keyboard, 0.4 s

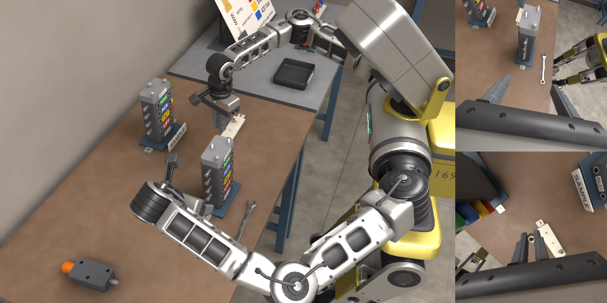R -19 873 1017, -1 100 0, -73 -1 68, 12. L -79 776 636, 27 75 61, 92 0 -40, 79. Base. Camera 1856, 0 69 72, 100 0 0

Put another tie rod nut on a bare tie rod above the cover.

R> a16 r65 s55 q43 x12
